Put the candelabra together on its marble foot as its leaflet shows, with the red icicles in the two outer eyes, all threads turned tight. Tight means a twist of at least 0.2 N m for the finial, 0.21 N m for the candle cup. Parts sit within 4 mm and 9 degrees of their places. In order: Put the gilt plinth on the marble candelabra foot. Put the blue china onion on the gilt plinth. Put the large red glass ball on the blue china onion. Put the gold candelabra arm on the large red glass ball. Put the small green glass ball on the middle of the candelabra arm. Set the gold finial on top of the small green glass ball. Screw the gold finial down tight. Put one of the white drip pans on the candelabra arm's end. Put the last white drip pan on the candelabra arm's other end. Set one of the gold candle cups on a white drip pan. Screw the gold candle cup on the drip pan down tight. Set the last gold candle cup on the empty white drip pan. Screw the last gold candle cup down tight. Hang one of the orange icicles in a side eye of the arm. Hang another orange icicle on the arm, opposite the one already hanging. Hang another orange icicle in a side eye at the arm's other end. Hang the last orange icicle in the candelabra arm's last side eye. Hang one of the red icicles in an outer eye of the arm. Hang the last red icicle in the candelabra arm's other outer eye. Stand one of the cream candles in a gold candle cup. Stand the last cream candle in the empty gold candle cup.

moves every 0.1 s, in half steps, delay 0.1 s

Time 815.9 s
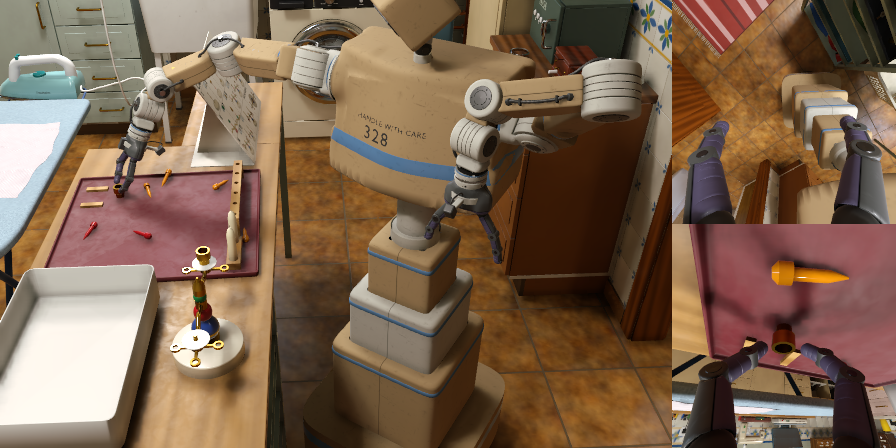C536 R347766668456587477545500410033t500476646i500526646e428681692 L559715528500600500417500555126t500575646i500426647e610627513

Rt500505500i500496500
R504500501502500500500t500505500i500496500
Rt500505500i500496500
Rt500501500i500499500
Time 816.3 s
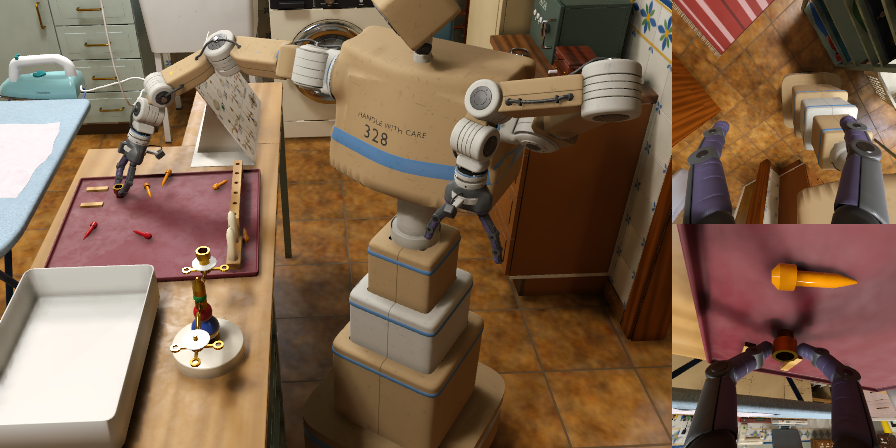C536 R347767668455587478545500410026t500480647i500523647e427679690 L559715528500600500417500555126t500575646i500426647e610627513

Rt500507497i500490497
Rt500513495i500481493
R504492501t500517493i500476490
R504480501
R504468501i500476491
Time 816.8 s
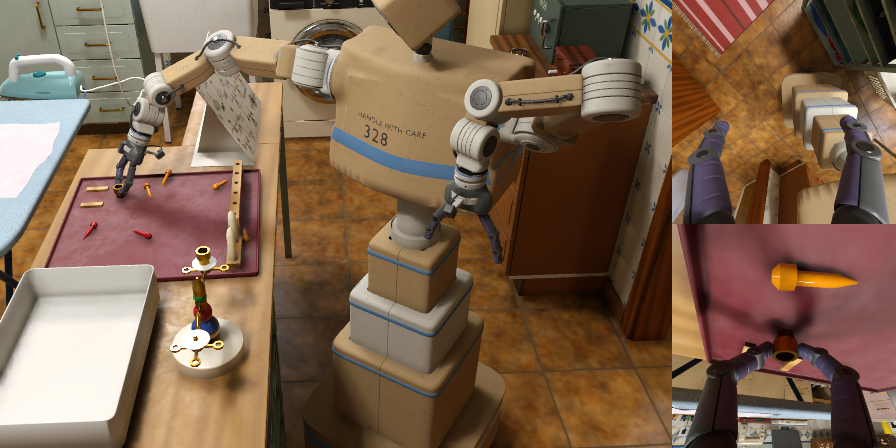C536 R347767668455587478545500411023t500481646i500521646e427679691 L559715528500600500417500555126t500575646i500426647e609627513

R502456498
R502450500
R504456501
R504468501498500500500
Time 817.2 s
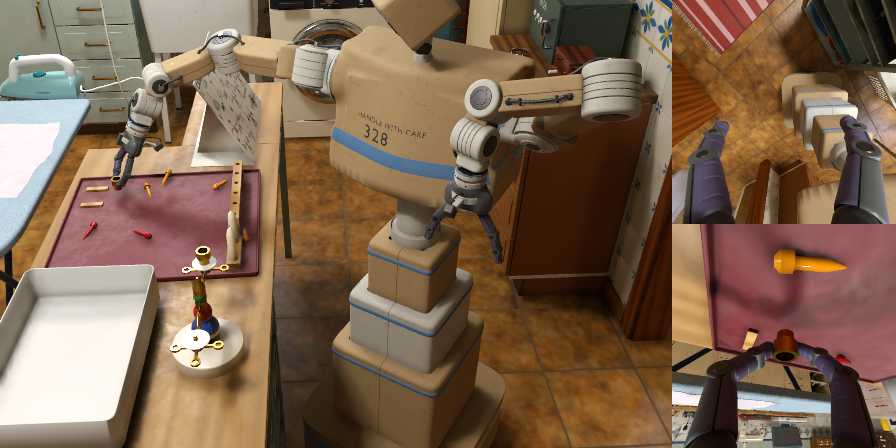C536 R347758668455587478545500410023t500481646i500521646e430679693 L559715528500600500417500555126t500575646i500426647e610627513

hold
R502492500
hold
hold
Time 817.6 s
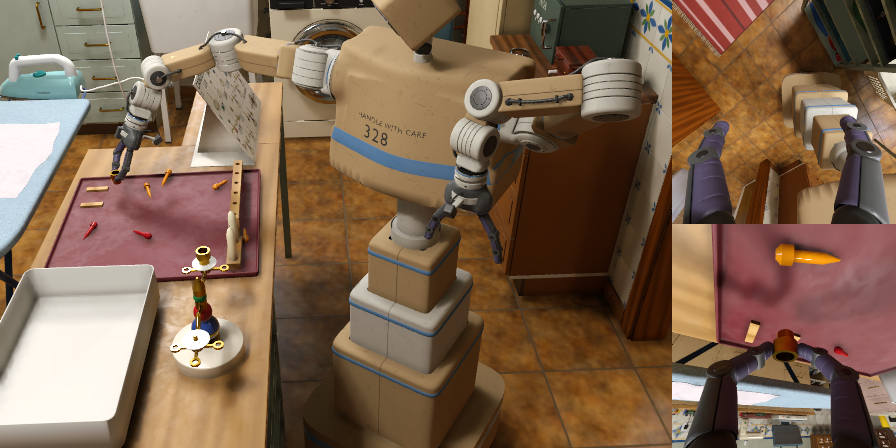C536 R347756668455587477545500410023t500481646i500521646e430679694 L559715528500600500417500555126t500575646i500426647e609627513

B502501500
B508506500
B518512501
B527518501
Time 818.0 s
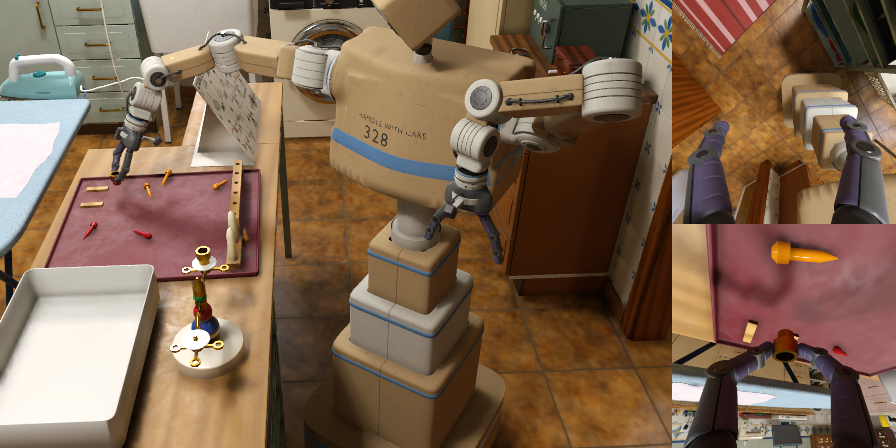C536 R347756666455587477545499410023t500481646i500521646e430679692 L559715526500600500417500555126t500575646i500426647e610627511

B535523501
B541527501
B545530502
B547532502
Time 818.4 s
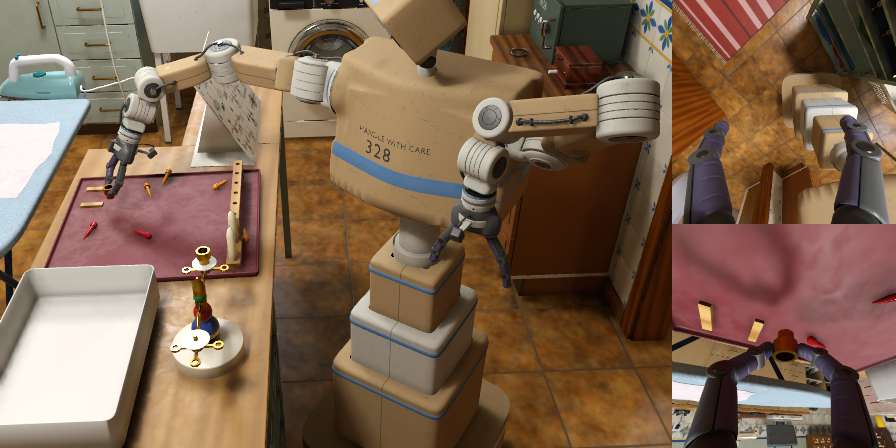C536 R346756643455587477545500411023t500481646i500521646e430679669 L560715504500600500416500555126t500575646i500426647e610627489

B546530501
B542527501
B538525501
R503496503 B530520501
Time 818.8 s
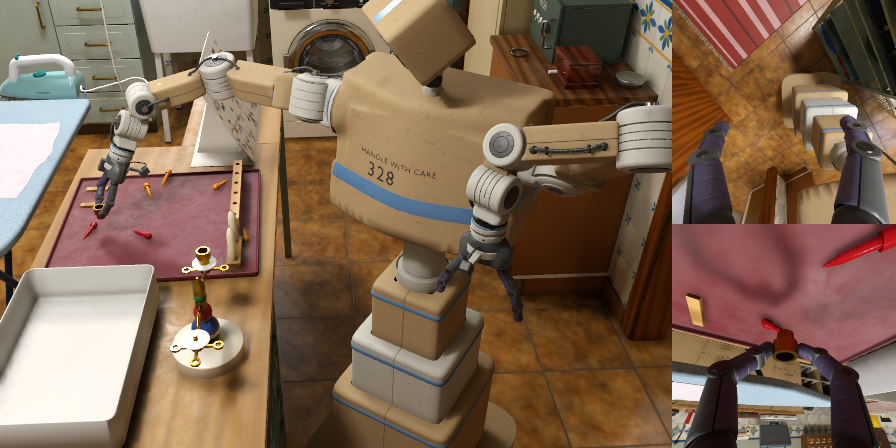C536 R346756623456587477545500411023t500481646i500521646e429679653 L560715485500600500416500554126t500575646i500426647e610627473

B520514501
B511507501
hold
hold
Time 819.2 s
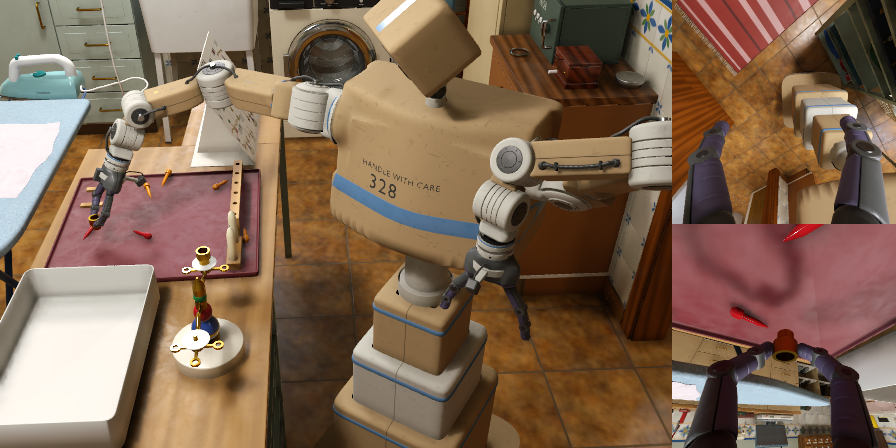C536 R347755614455587477545500411023t500481646i500521646e430679641 L561716476500600500416500554126t500575646i500426647e611627462

hold
hold
hold
hold
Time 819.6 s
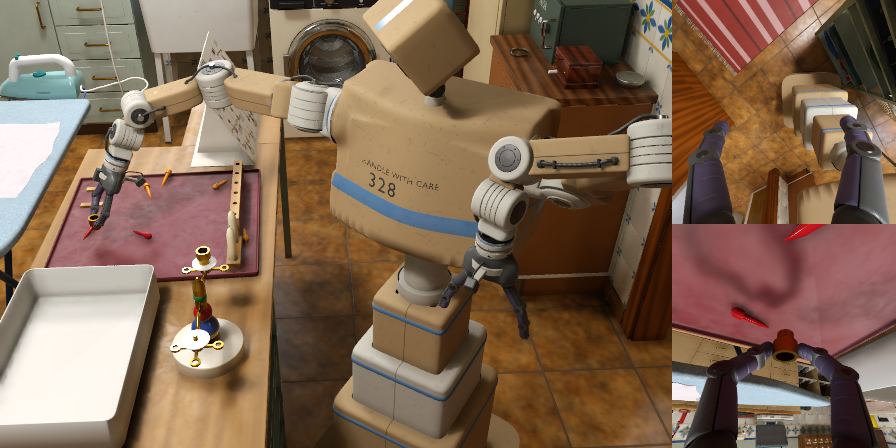C536 R346756614456587477546500411023t500481646i500521646e429679641 L560715476500600500416500554126t500575646i500426647e611627462

hold
R511486486500490502500
R524476466497476503500
R537464445497464505500
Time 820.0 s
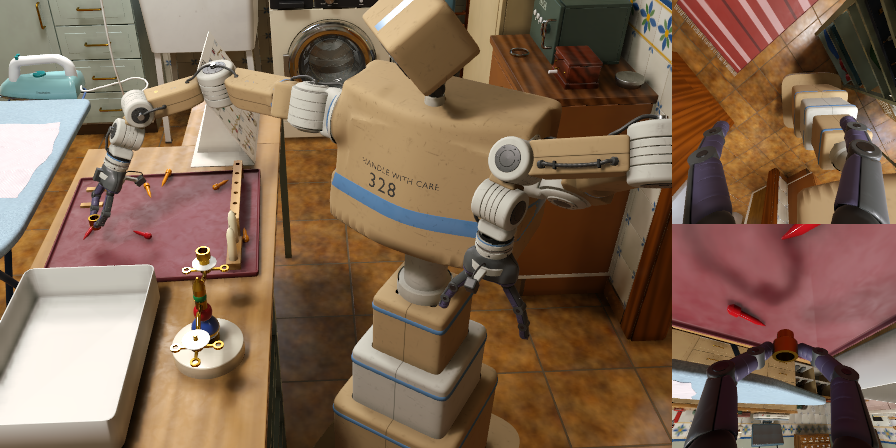C536 R348754610456586473552500415023t500481646i500521646e431679643 L560715476500600500416500554126t500575646i500426647e611627462

R547458429497458505500
R552452413495454505500
R556454406493456505500
R557456400495460503500e497500495
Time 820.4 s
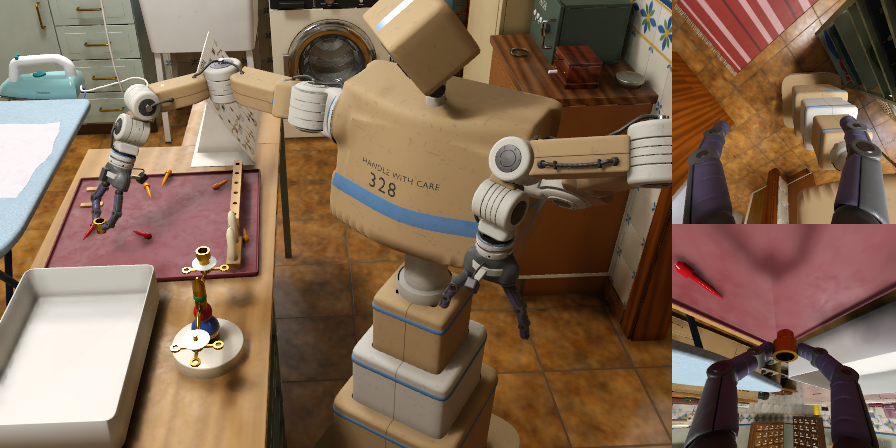C536 R358745593464583458576500435023t500481646i500521646e433678645 L560715476500600500416500554126t500575646i500426647e611627462

R559460401496464501500e490504488
R558462398496470501500
R558464396496474501500
R560470397496480499500
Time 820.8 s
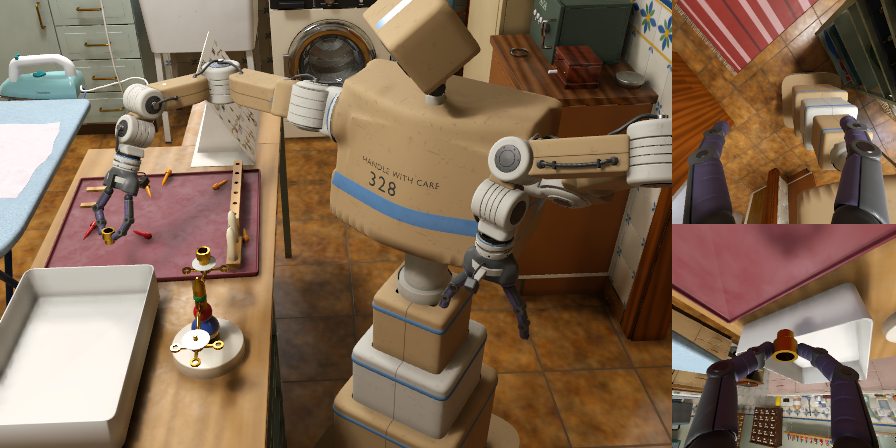C536 R369739574471582450587501451023t500481646i500521646e432678644 L560715476500600500416500554126t500575646i500426647e610627462

R561472395498484500500
R560474397498488500500
R560474397498490500500
R560476397498490500500
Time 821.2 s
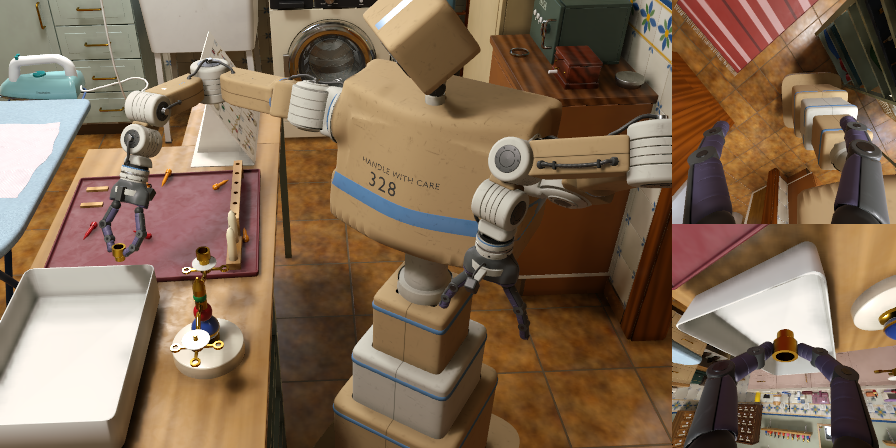C536 R381734552477581447592500460023t500481646i500521646e426675637 L560715476500600500416500554126t500575646i500426647e610627462

R562476397500490500500
R566476398500490500500
R568476400500490498500
R569476403502488498500
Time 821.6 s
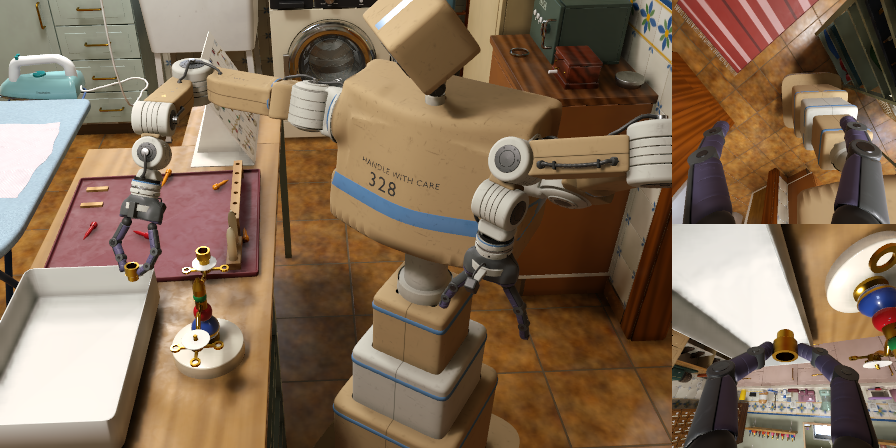C536 R395729528481582445595500467023t500481646i500521646e417668620 L560715476500600500416500554126t500575646i500426647e610627462

R573474402502486498500
R577474405504486499500e484464398
R580476407504484499500e493462396
R583476414504482499500e503464396
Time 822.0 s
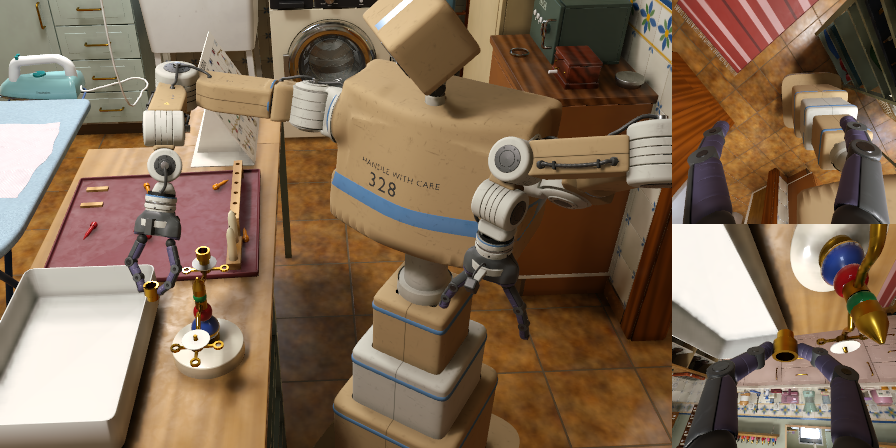C536 R411725508487584446597500477023t500481646i500521646e413661599 L560716476500600500416500554126t500575646i500426647e610626462

R586480417506480499500e511464396
R580488426506480499500
R572498436506482499500
R550512460504488499500
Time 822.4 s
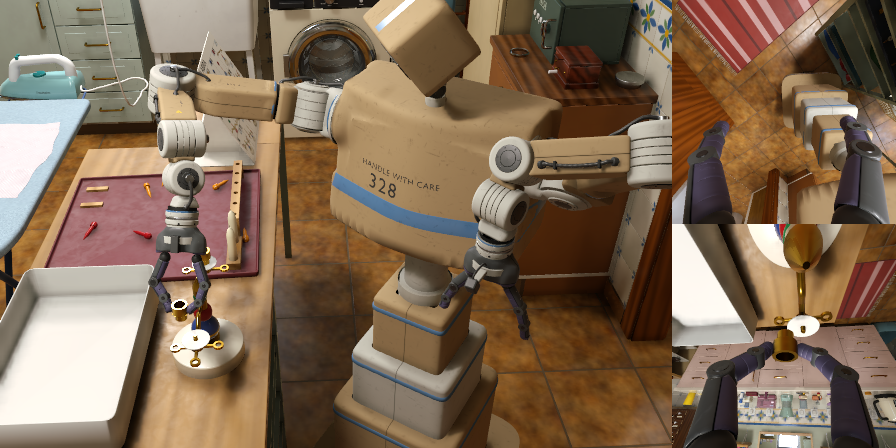C536 R426723493494586449599500489023t500481646i500521646e415655583 L560715476500600500416500554126t500575646i500426647e611627462

R529520480
R512512494
R504504501498498500500
hold
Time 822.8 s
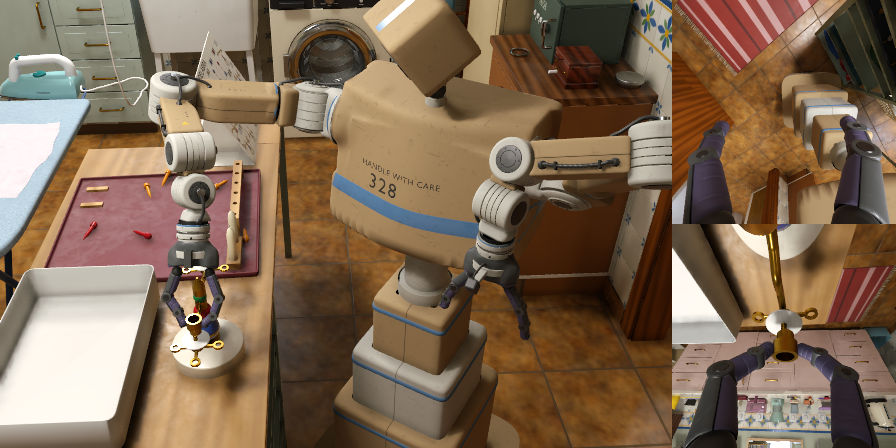C536 R431726489497587450600500493023t500481646i500521646e417656575 L560715476500600500416500554126t500575646i500426647e611627462

hold
R502496500
hold
R500498502
R498502502
R498506502498500500500
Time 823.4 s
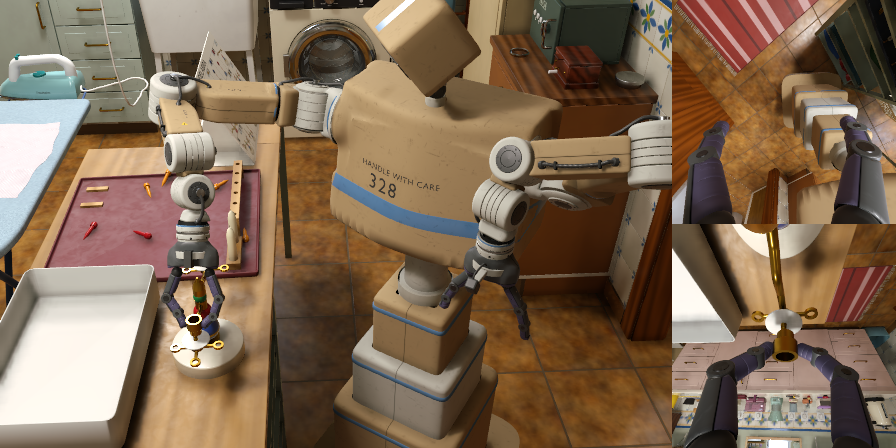C536 R431726489497586450600500494023t500481646i500521646e417657575 L561716476500600500416500554126t500575646i500426647e611627462

R500506502
R502504502
R502502500
R502502500
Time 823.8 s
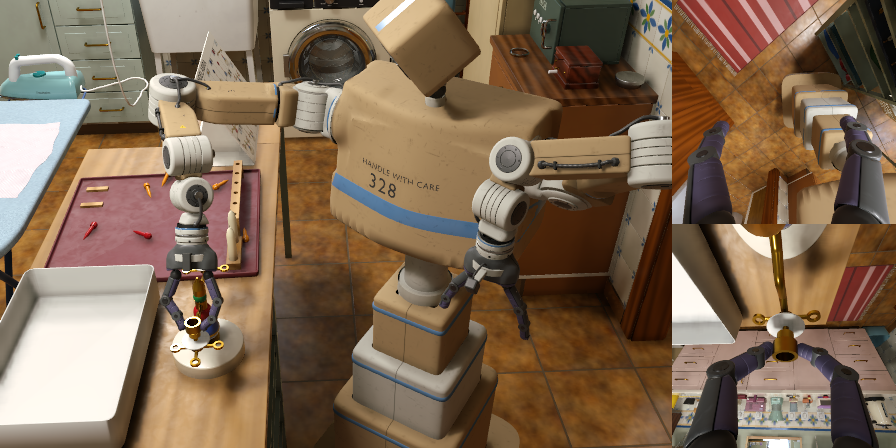C536 R430728489497586449600500494023t500481646i500521646e417658575 L560715476500600500416500554126t500575646i500426647e611627462

hold
R502500502
R502500502
R503500503
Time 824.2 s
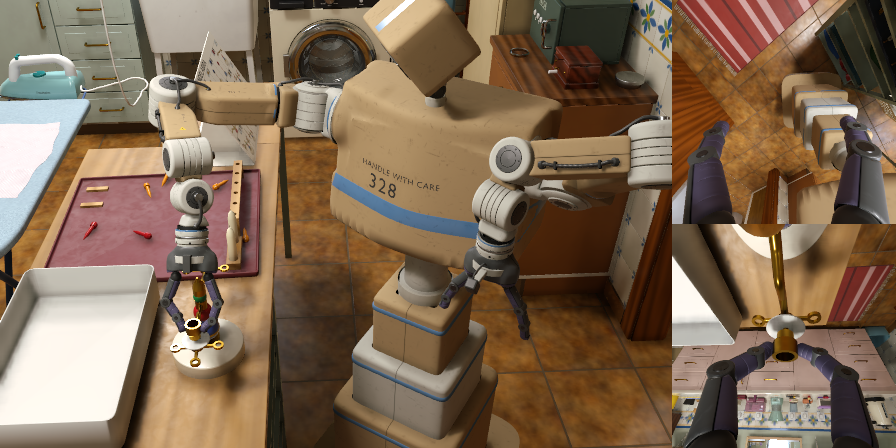C536 R430729489497586449600500494023t500481646i500521646e417658575 L560715476500600500416500554126t500575646i500426647e611627462

hold
hold
R502496502t500513495i500479492
R502496502500500502500t500506498i500491497
Rt500499500i500501500
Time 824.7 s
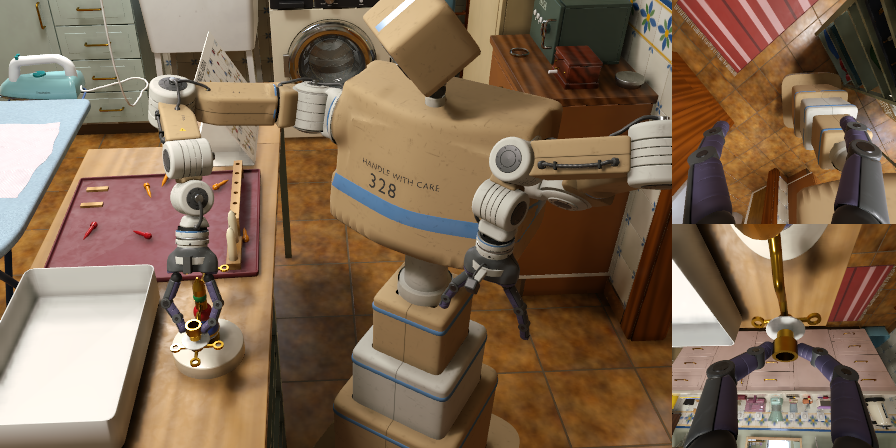C536 R430729489497586449600500494023t500481646i500521646e417658575 L560715476500600500416500554126t500575646i500426647e611627462

Rt500497500i500503500
Rt500495500i500504500
Rt500492500i500506500
hold
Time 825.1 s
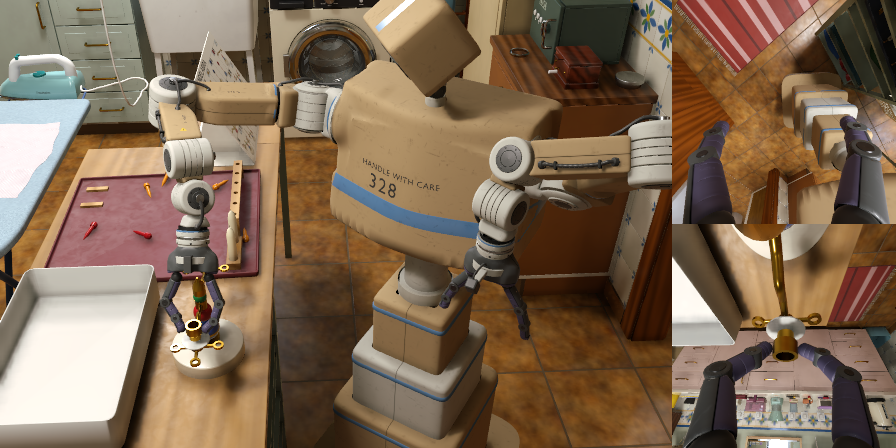C536 R430729489497586449600500494031t500477646i500525646e417658575 L560715476500600500416500554126t500575646i500426647e611627462

Rt500496500i500502500
hold
R502498500508500500500
R502496498521500499500
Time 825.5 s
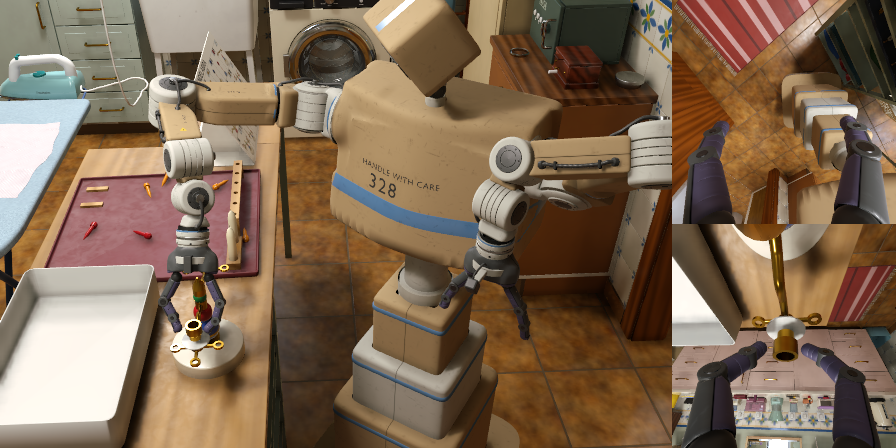C536 R430729489497586449600500494040t500472646i500528646e417658575 L560715476500600500416500554126t500575646i500426647e611627462

R503494495535500498500
R502494492546500498500
R504496493552500497500e577466384
R505496495552500497500e599468379
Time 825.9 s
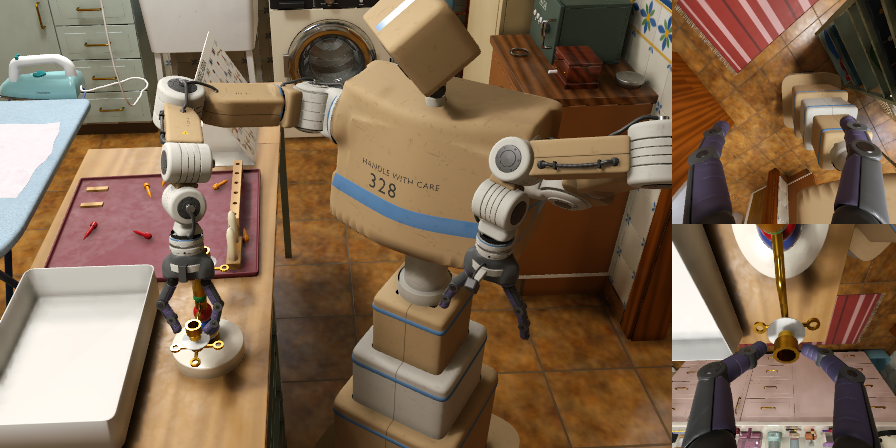C536 R430729488499596474600500494039t500472646i500528646e423653562 L560716476500600500416500554126t500575646i500426647e611627462

R505494497541500499500
R503492497526500502500
R502494500512500501500e551498456
hold
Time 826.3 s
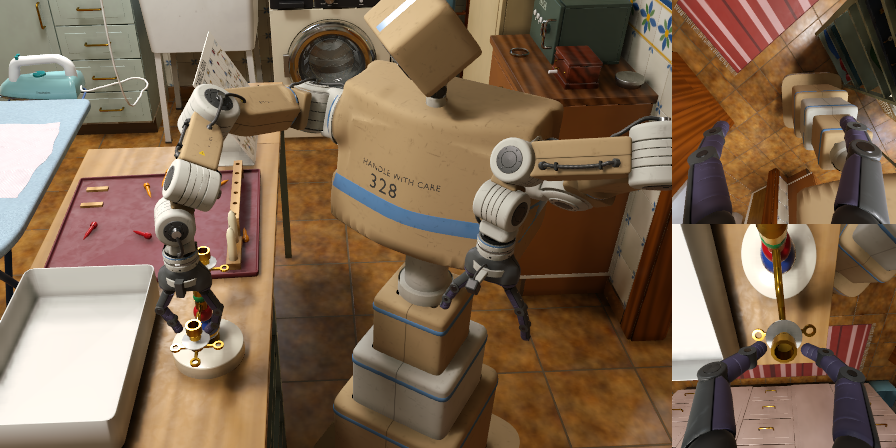C536 R431729487500600500600500494039t500472646i500528646e442649541 L561716476500600500416500554126t500575646i500426647e611627462

hold
R501500504500500502500
hold
hold
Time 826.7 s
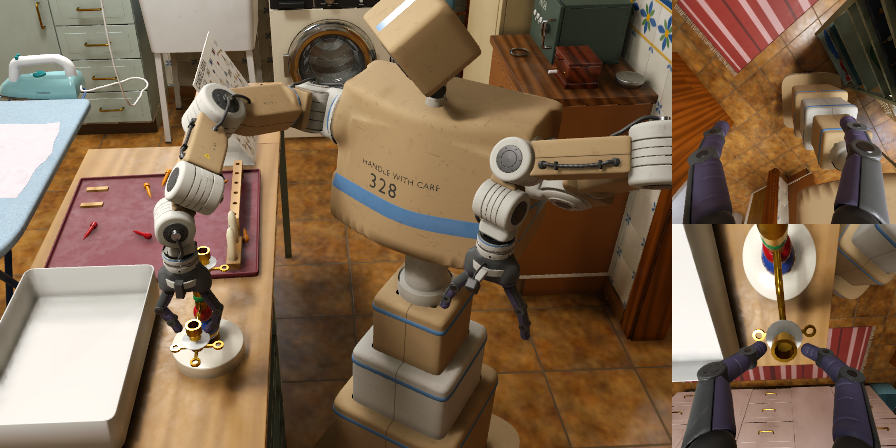C536 R431729487499600500600501494039t500472646i500528646e443648540 L561716476500600500416500554126t500575646i500426647e611627462

hold
hold
R501498506
R498498508
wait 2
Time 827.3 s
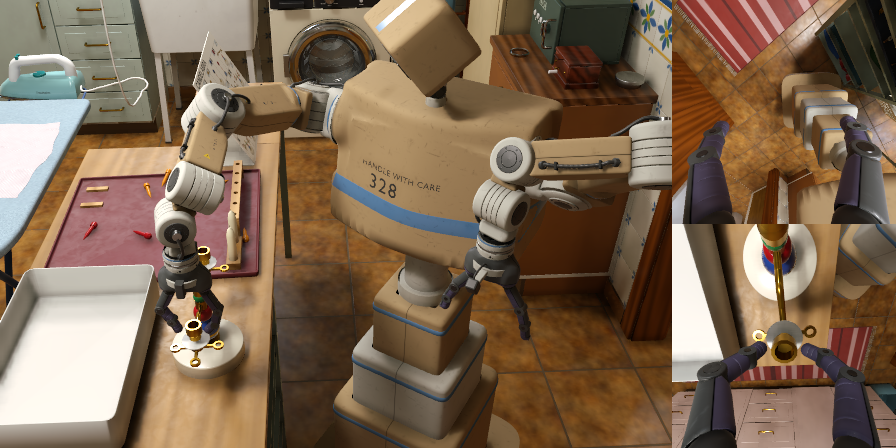C536 R430729488499600500600501494039t500472646i500528646e443648541 L561716476500600500416500554126t500575646i500426647e611627462

hold
R503498505500456500500
R503500505500412500500
R501498504500392500500
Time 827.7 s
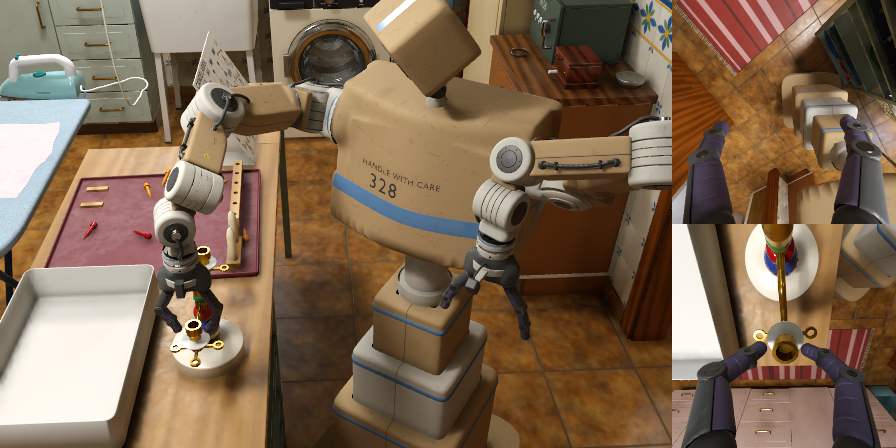C536 R430729488499600500599501515039t500472646i500528646e443647541 L561716476500600500416500554126t500575646i500426647e611627462

R501498504500390500500
R503498505500390500500e505498497
R503498503500388500500
R501498504500390500500e501506496
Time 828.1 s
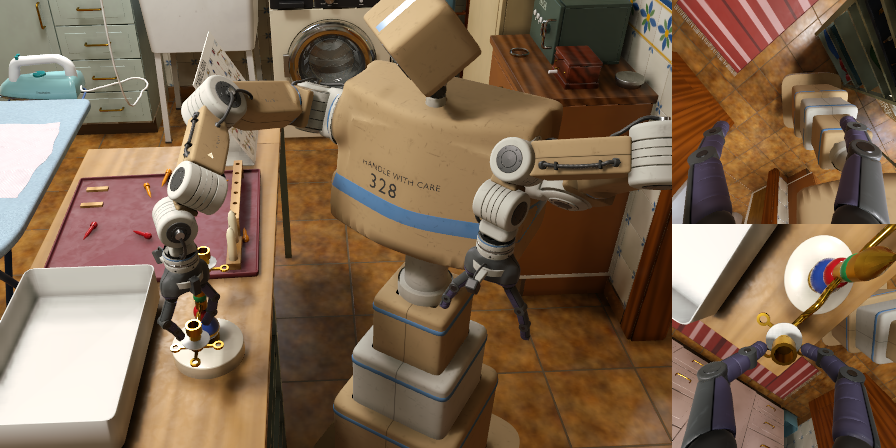C536 R431729488500600500559500581039t500472646i500528646e443645542 L561716476500600500416500554126t500575646i500426647e611627462

R501496504500388500500e501508496
R501498504498388500500
R502498502498390500500e501506494
R502496502500388500500
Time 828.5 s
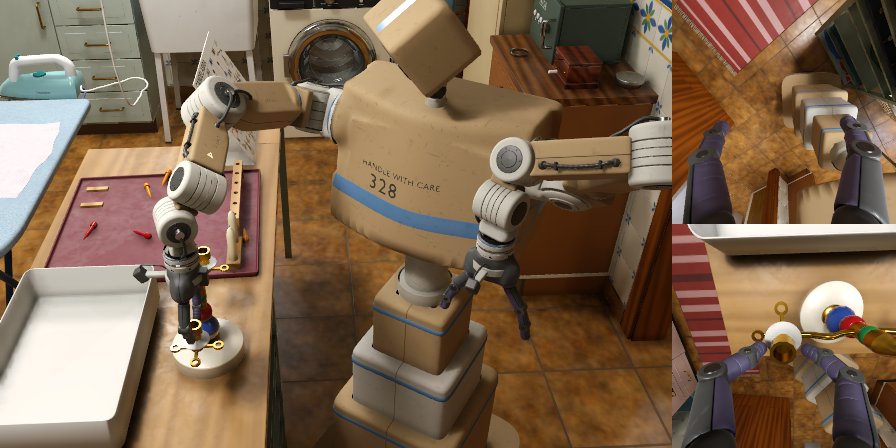C536 R431729488500600499483501599039t500472646i500528646e443645542 L561716476500600500416500554126t500575646i500426647e611627462

R499498504500390500500e504508493
R499498504500388500500e504508493
R501498504500388500500t500505500i500495500e504508493
R502498502500390500500
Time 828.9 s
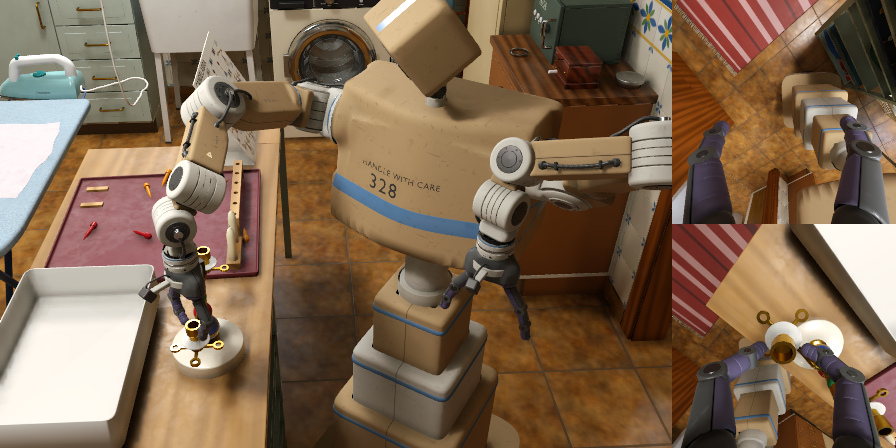C536 R430729488500600500424500565039t500472646i500528646e443645542 L561716476500600500416500554126t500575646i500426647e611627462

R502498502500394500500t500505500
R501496504500434500500t500505500i500495500
Rt500505500i500495500
R501498504500510500500t500505500
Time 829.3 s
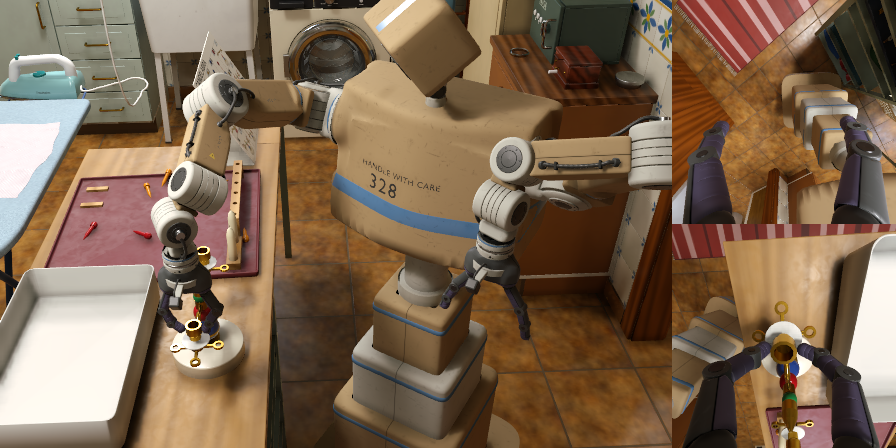C536 R431729488500600500400500501027t500478646i500522646e444643542 L561716476500600500416500554126t500575646i500426647e611627462

R501498504500532500500t500501500i500499500
R501498504500566500500t500505498i500493498
R499498504498596500500t500509496i500486495
R500500502500612500500t500512496i500483494
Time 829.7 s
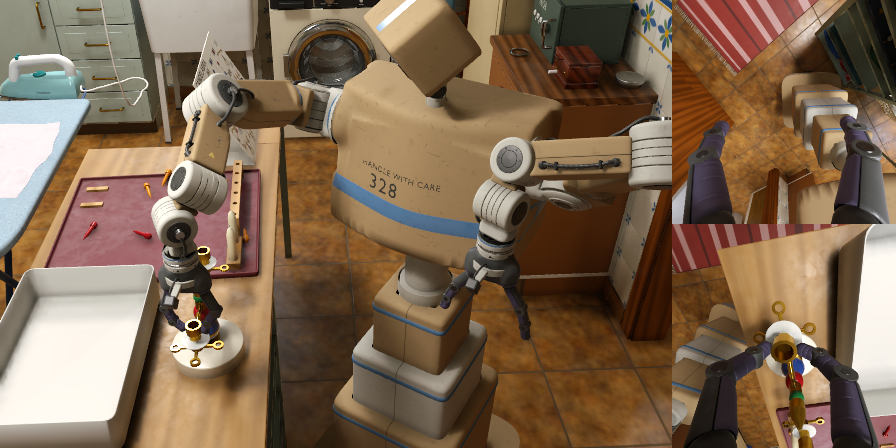C536 R431729488500600500403500524026t500479647i500521647e444644542 L561716476500600500416500554126t500575646i500426647e611627462

R502498502500614500500
R502498502500612500500t500512496
R499498504500614500500e501510494
R499498504500612500500
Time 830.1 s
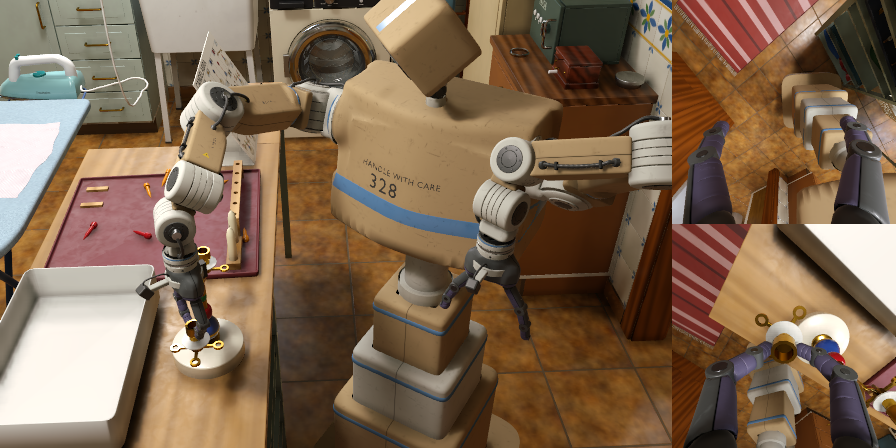C536 R431729488501600499459501591024t500480646i500520646e442649541 L561716476500600500416500554126t500575646i500426647e611627462

R501498504500614502500e505500495
R499498504500616500500e508498494
R499498504500616500500e508498494
R501498504500614500500
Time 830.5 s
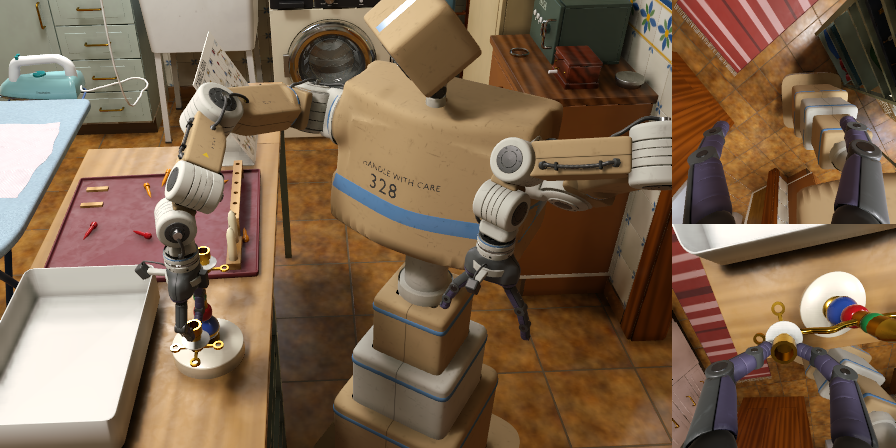C536 R431729488500600499539501592024t500480646i500520646e442648541 L561716476500600500416500554126t500575646i500426647e611627462

R501498506500612500500e504508493
R501498506500616500500e508500494
R501498506502614500500e512496492
R501498506500614500500
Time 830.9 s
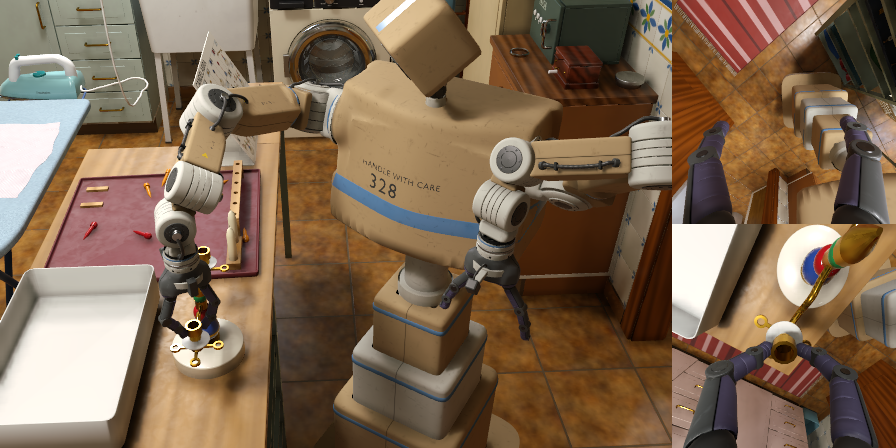C536 R431729488500600500594501535024t500480646i500520646e442648541 L561716476500600500416500554126t500575646i500426647e611627462

R501498506500614500500e506506493
R501498506500614500500e508502494
R501498506500612500500e508502492
R503498507500612500500e506504493
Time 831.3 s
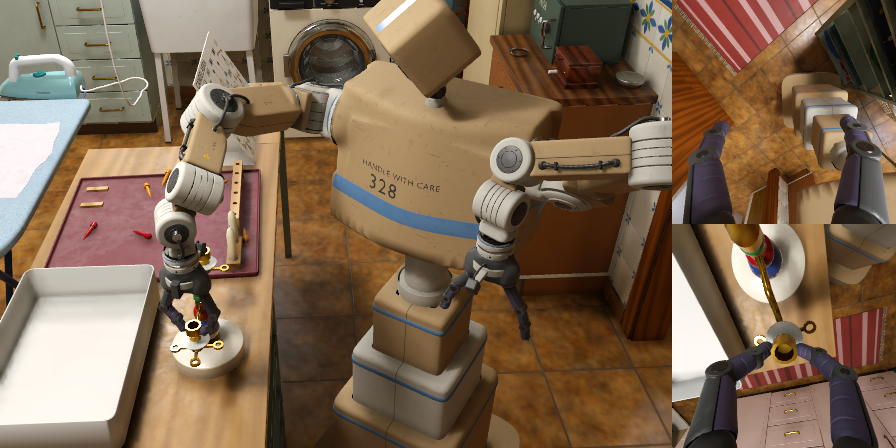C536 R430729488499600500590501456024t500480646i500520646e442648541 L561716476500600500416500554126t500575646i500426647e611627462

R503498507500612500500e506504493
R503498505500612500500e505504495
R503498505500612498500e505504495
R503498505500614498500
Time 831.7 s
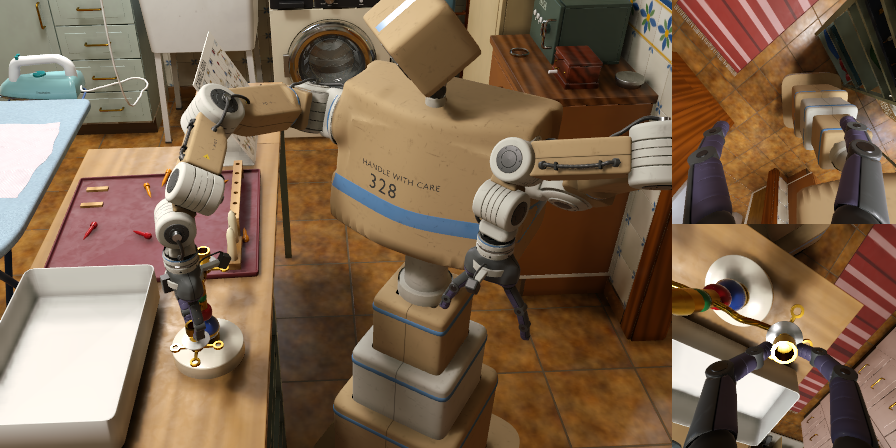C536 R430729488499600500530501404024t500480646i500520646e443648541 L561716476500600500416500554126t500575646i500426647e611627462

R503498505500614500500e503506495
R503498505500612500500e502500498
R503498505500612500500
R501498504500614500500e503508495
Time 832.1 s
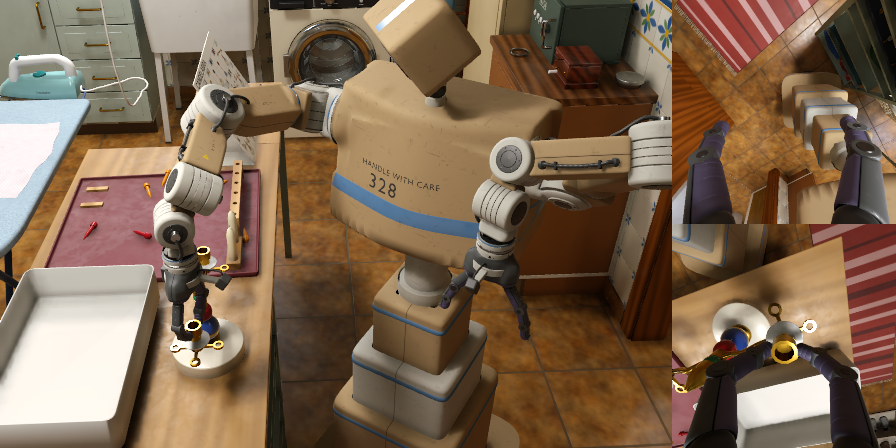C536 R430729488500600501460501409024t500480646i500520646e442649541 L561716476500600500416500554126t500575646i500426647e611627462

R502498502500608500500t500508497i500488496
R502498502500568500500t500503499i500496499
R502498502500526500500t500499500i500501500
Rt500497500i500503500
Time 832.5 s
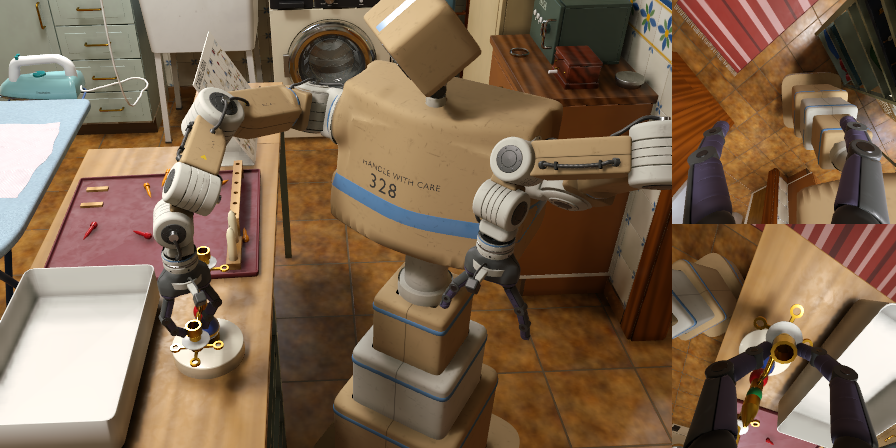C536 R430729488501600500411501455024t500479646i500520646e442650540 L561716476500600500416500554126t500575646i500426647e611627462

Rt500496500i500505500
hold
hold
Rt500499500
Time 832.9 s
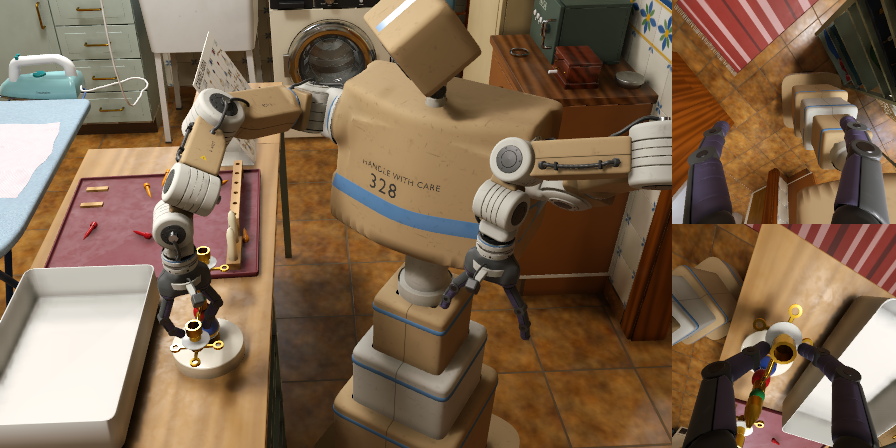C536 R430729488501600501410501457033t500475646i500524647e442651540 L561716476500600500416500554126t500575646i500426647e611627462

Rt500499500
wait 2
R501498504500456500500
R503498505500410500500
R503496505498386500500
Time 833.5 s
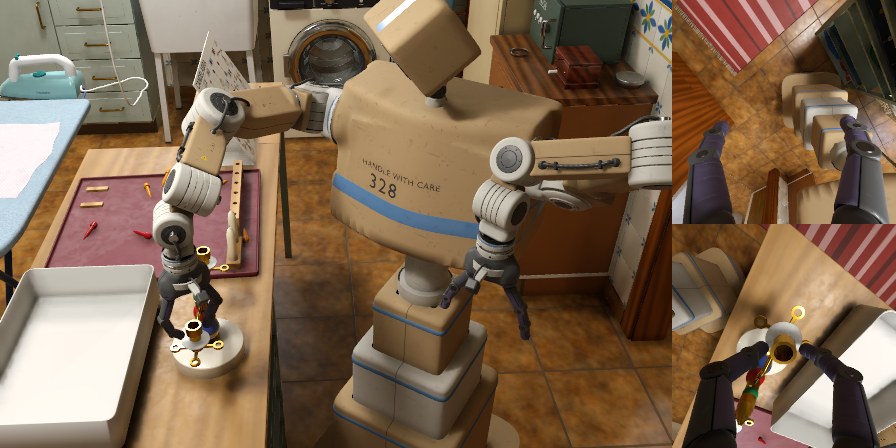C536 R430729488500600501421501439035t500474646i500526647e443650540 L561716476500600500416500554126t500575646i500426647e611627462

R503496505498386500500
R501498506500388500500
R501498504500386500500
R502498502500386500500e507496497
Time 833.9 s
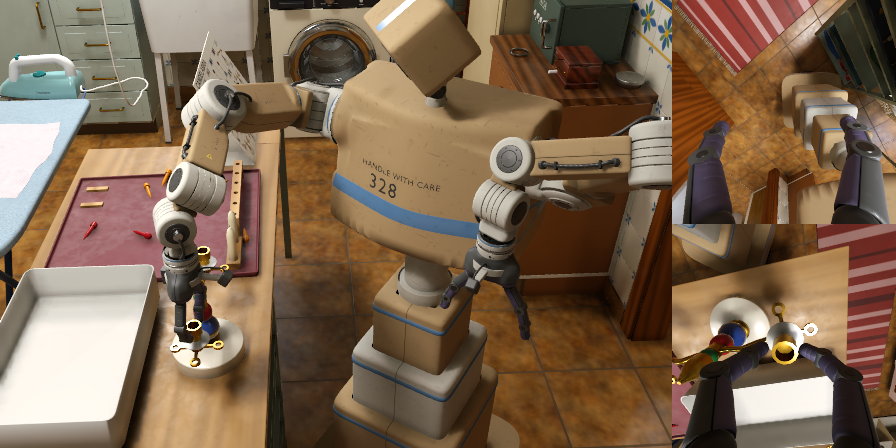C536 R431729488500600501501501400035t500474646i500526647e444646541 L561716476500600500416500554126t500575646i500426647e611627462

R501498504500386500500e503504497
R501498504500386500500
R502498502500386500500e503504497
R502496502500386500500e503506495
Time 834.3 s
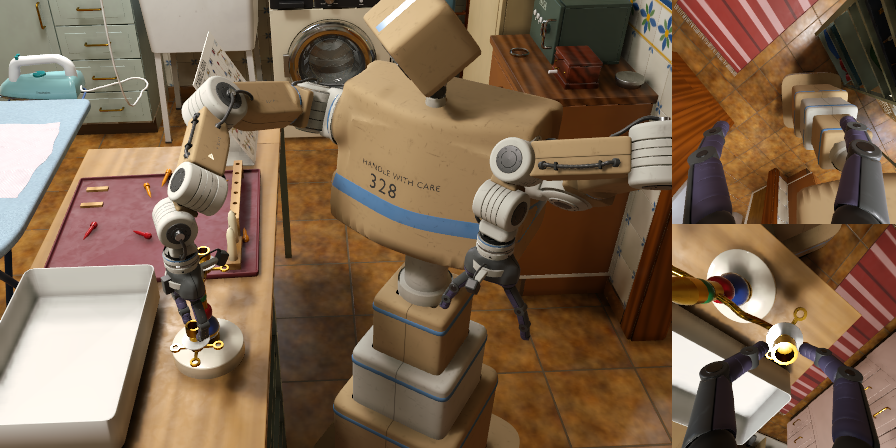C536 R431729488500600500574501433035t500474646i500526647e444645541 L561715476500600500416500554126t500575646i500426647e611627462

R501498504500386500500e501508496
R501498504500386500500e501506496
R501498504500386500500
R501498504500386500500e503502497
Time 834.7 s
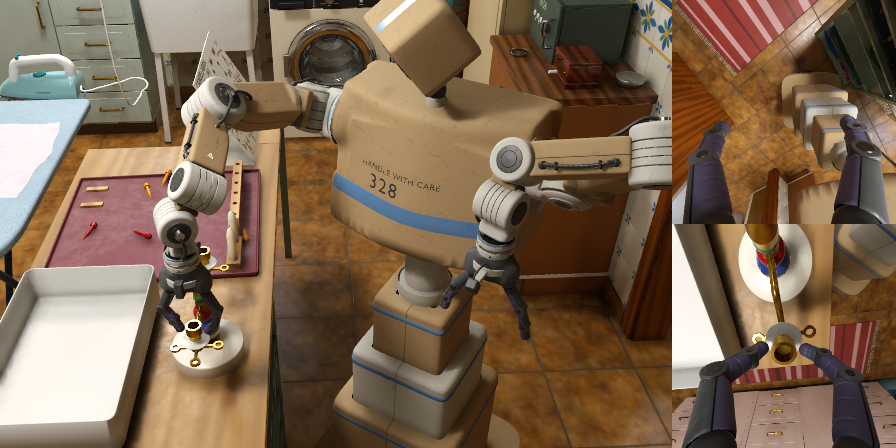C536 R431729488500600500600500509035t500474646i500526647e443645542 L561715476500600500416500554126t500575646i500426647e611627462

R502498502500386500500e503506497
R501498504500386500500e501508496
R502496502500386500500e500508498
R501498504500386500500
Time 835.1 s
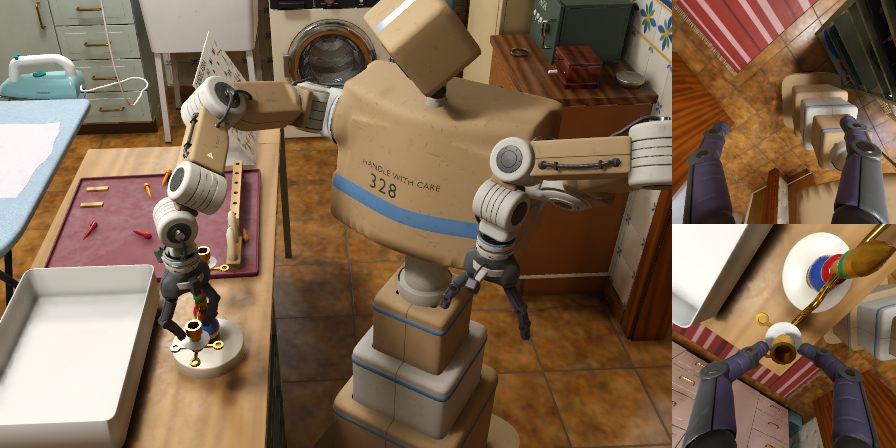C536 R431729488500600500562500579035t500474646i500526647e443646542 L561716476500600500416500554126t500575646i500426647e611627462

R501498504500384500500e503504497
R501496504500384500500
R502498502500388500500e501508496
R502496502498386500500
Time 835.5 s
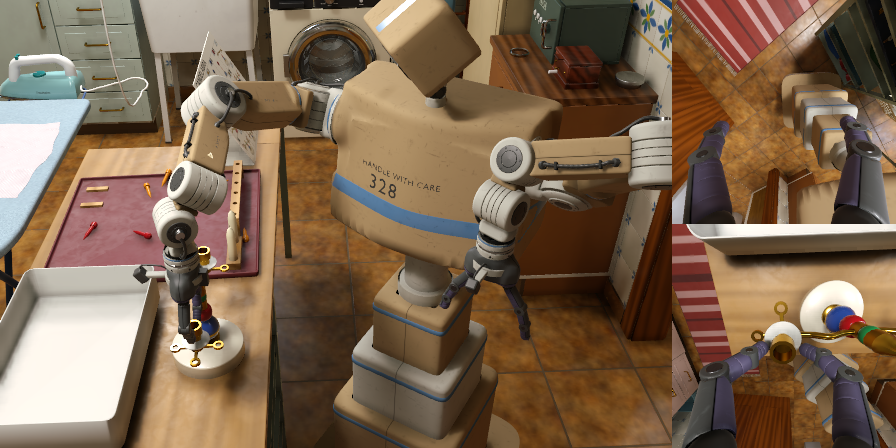C536 R431729488500600500484500599035t500474646i500526647e443645542 L561715476500600500416500554126t500575646i500426647e611627462

R499498504500386500500e501506496
R499498504500384500500e504508493
R501498504500388500500t500505500i500495500
R502498502500384500500e509496496
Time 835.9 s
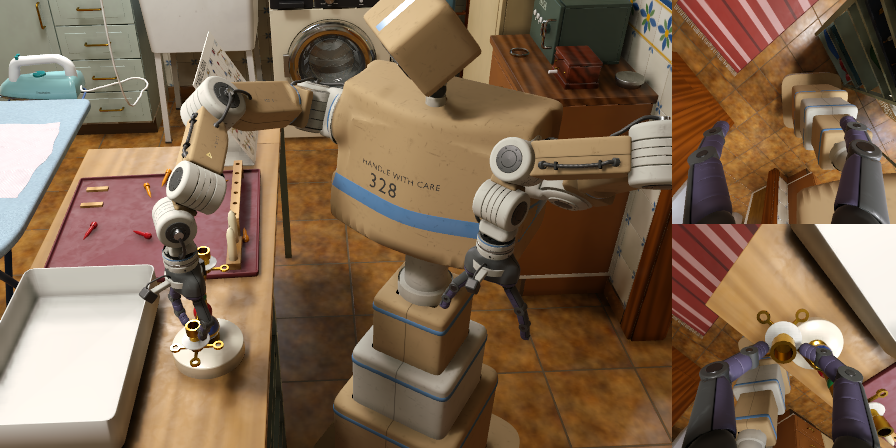C536 R431729488500600500417500556034t500475646i500525647e443645542 L561716476500600500416500554126t500575646i500426647e611627462

R502496502500390500500t500505500i500495500
R501498504500432500500t500501500i500495500
R501498504500476500500t500503499i500497499
R501498504500510500500t500507498i500491497
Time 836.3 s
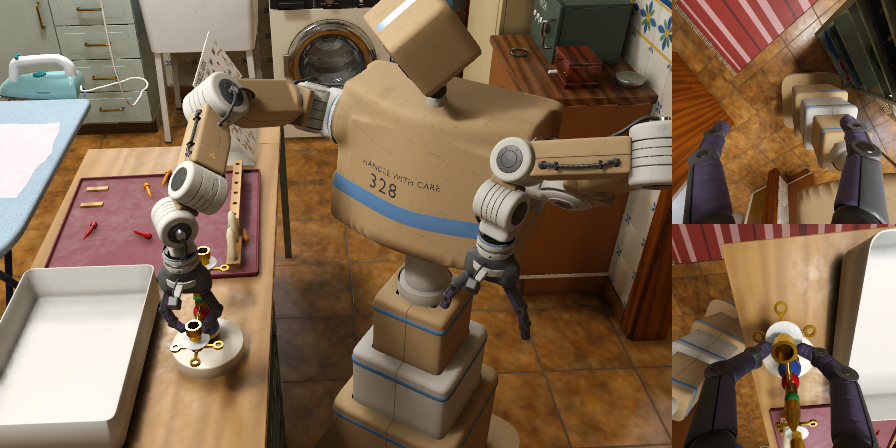C536 R431729488500600500400500508027t500478646i500521647e444643542 L561716476500600500416500554126t500575646i500426647e611627462

R502498502500532500500t500511496i500485494
R502498502498564500500t500511496i500484494
R502498502498594500500t500512496i500484494
R501498504500610500500
